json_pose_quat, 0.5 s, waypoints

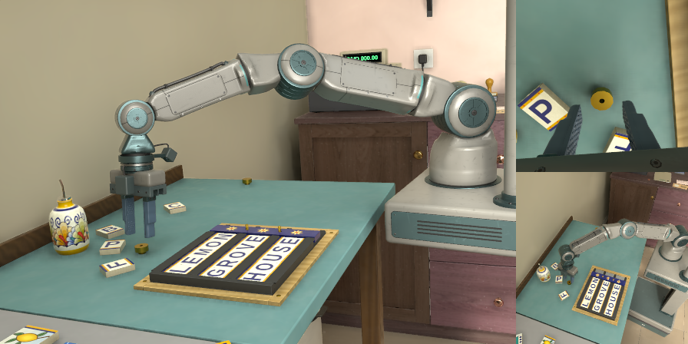R 570 518 49, 0 12 -99, -100 3 0, 43. Base. Camera -225 1309 398, 52 -82 -22, -85 -52 -8
{"arm": {"position": [0.570, 0.518, 0.049], "rotation": [0.042, -0.695, 0.717, 0.043], "gripper": 0.043}, "base": [0.000, 0.000, 0.000]}

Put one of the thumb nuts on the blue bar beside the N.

{"arm": {"position": [0.569, 0.520, 0.016], "rotation": [0.042, -0.694, 0.718, 0.042]}}
